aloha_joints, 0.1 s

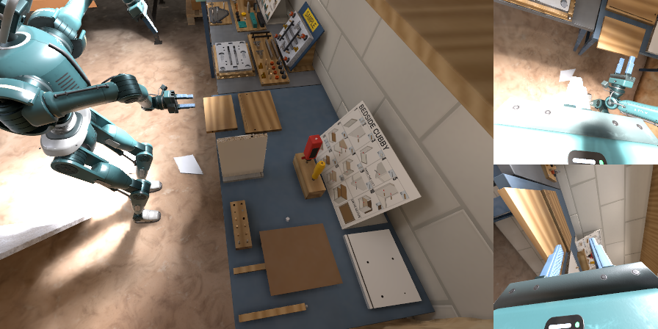R joints 86 -20 -143 83 16 -98 56, 522 65 926, 100 -4 -4, 3 -6 100, 50. L joints 119 75 -92 124 -84 92 -130, 400 305 1151, 36 -3 -93, 1 -100 3, 0. Torso joints 430. Base. Camera 650 -826 1712, 9 53 -85, 99 -15 1
[2.076, 1.313, -1.610, 2.170, -1.469, 1.612, -2.263, 0.00, 1.499, -0.342, -2.497, 1.445, 0.279, -1.703, 0.984, 0.46, 0.430, 0.000, 0.000, 0.000]

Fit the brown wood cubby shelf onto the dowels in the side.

[2.076, 1.313, -1.609, 2.170, -1.468, 1.613, -2.263, 0.00, 1.390, -0.322, -2.528, 1.349, 0.142, -1.682, 0.922, 0.46, 0.430, 0.000, 0.000, 0.000]
